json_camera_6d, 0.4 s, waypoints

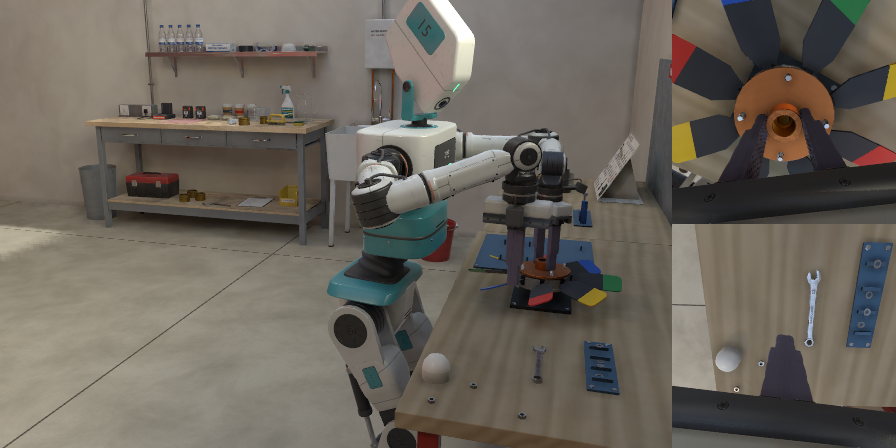R 364 113 1368, 0 97 26, 90 11 -41, 0. L 541 99 1729, 1 97 26, 31 25 -92, 43. Base. Camera 651, -1 -97 -26
{"right": {"position": [0.364, 0.113, 1.368], "rotation": [0.427, -0.236, 0.873, 0.904, 0.109, -0.413], "gripper": 0.000}, "left": {"position": [0.541, 0.099, 1.729], "rotation": [0.952, -0.087, 0.295, 0.307, 0.245, -0.919], "gripper": 0.043}, "base": [0.000, 0.000, 0.000]}

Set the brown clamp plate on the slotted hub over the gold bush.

{"right": {"position": [0.364, 0.113, 1.368], "rotation": [0.425, -0.239, 0.873, 0.905, 0.106, -0.412], "gripper": 0.000}, "left": {"position": [0.541, 0.103, 1.730], "rotation": [0.954, -0.084, 0.287, 0.299, 0.246, -0.922], "gripper": 0.033}, "base": [0.000, 0.000, 0.000]}
